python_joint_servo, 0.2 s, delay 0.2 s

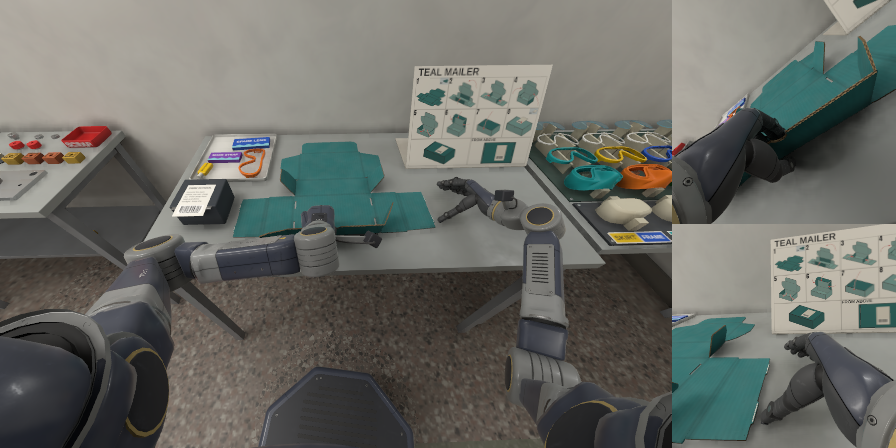R joints 44 37 -32 75 69 -60 -5, 625 -240 28, 22 70 -68, 97 -7 24, 96, tips 15 -12 123, 21 106 124, 4 106 125, -12 107 122, -28 103 103. L joints 30 59 -93 115 7 -98 84, 478 76 20, 26 4 -97, -95 -17 -26, 22, tips 15 -29 124, 21 -65 126, 4 -66 125, -12 -66 122, -28 -68 109. Torso joints 412. Base. Head 7 51. Camera 109 8 518, 63 7 -78, 11 -99 0
right.servo_j([0.769, 0.639, -0.551, 1.303, 1.204, -1.051, -0.084])
right.gripper.move(0.096)
right.move_thumb(0.015, -0.012, 0.123)
right.move_index(0.021, 0.106, 0.124)
right.move_middle(0.004, 0.106, 0.125)
right.move_ring(-0.012, 0.107, 0.122)
right.move_little(-0.028, 0.103, 0.103)
left.servo_j([0.528, 1.022, -1.621, 2.003, 0.124, -1.712, 1.461])
left.gripper.move(0.022)
left.move_thumb(0.015, -0.029, 0.124)
left.move_index(0.021, -0.065, 0.126)
left.move_middle(0.004, -0.066, 0.125)
left.move_ring(-0.012, -0.066, 0.122)
left.move_little(-0.028, -0.068, 0.109)
torso.move(0.412)
base.move(0.000, 0.000, 0.000)
head.move(0.115, 0.886)

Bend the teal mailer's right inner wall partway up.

right.servo_j([0.769, 0.640, -0.551, 1.303, 1.203, -1.051, -0.083])
right.move_index(0.021, 0.106, 0.125)
right.move_ring(-0.012, 0.106, 0.122)
right.move_little(-0.028, 0.104, 0.102)
left.servo_j([0.532, 1.021, -1.624, 2.000, 0.123, -1.707, 1.460])
left.gripper.move(0.010)
left.move_thumb(0.015, -0.034, 0.124)
left.move_index(0.021, -0.057, 0.125)
left.move_middle(0.004, -0.059, 0.125)
left.move_ring(-0.012, -0.057, 0.122)
left.move_little(-0.028, -0.061, 0.109)
